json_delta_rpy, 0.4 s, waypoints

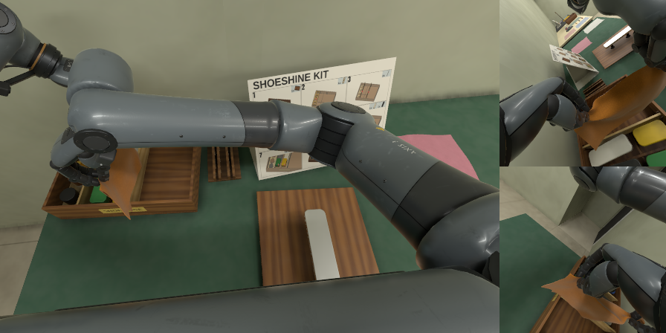R 374 264 252, 0 -2 -100, -6 100 -2, 0, tips 17 44 121, 24 57 124, 6 54 123, -14 43 57. L 545 275 248, 0 1 -100, -6 100 1, 0, tips 18 -43 122, 24 -57 125, 6 -54 124, -14 -43 57. Base. Head -6 58. Camera 118 -6 660, 52 -5 -85, -10 -100 0

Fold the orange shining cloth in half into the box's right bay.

{"right": {"position": {"x": 16.1, "y": -23.0, "z": 2.3}, "rotation": {"roll": 0.0, "pitch": 0.0, "yaw": -1.2}, "thumb": {"thumb_x": 3.3, "thumb_y": 18.4, "thumb_z": -8.2}, "index": {"index_x": -1.0, "index_y": -12.5, "index_z": -4.9}, "middle": {"middle_x": 0.0, "middle_y": -7.9, "middle_z": -4.1}, "ring": {"ring_x": 0.1, "ring_y": 0.0, "ring_z": -0.1}}, "left": {"position": {"x": 15.9, "y": -26.7, "z": -2.9}, "rotation": {"roll": 0.0, "pitch": 0.0, "yaw": -1.3}, "thumb": {"thumb_x": 2.1, "thumb_y": -19.9, "thumb_z": -9.4}, "index": {"index_x": -0.9, "index_y": 14.0, "index_z": -5.5}, "middle": {"middle_x": 0.0, "middle_y": 9.9, "middle_z": -5.3}, "ring": {"ring_x": 0.1, "ring_y": -0.2, "ring_z": 0.5}}, "head": {"pan": 0.2, "tilt": 0.0}}
